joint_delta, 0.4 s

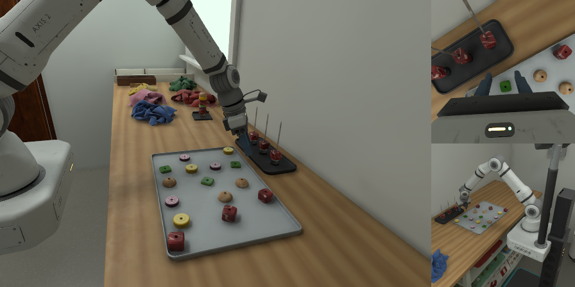R joints -10 39 101 -33 25 -116, 677 61 72, 34 -17 -92, -44 -90 1, 50. Torso joints 543. Base. Camera 334 -575 412, 31 85 -42, 94 -33 4

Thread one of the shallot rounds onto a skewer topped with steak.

R447476565436586856500
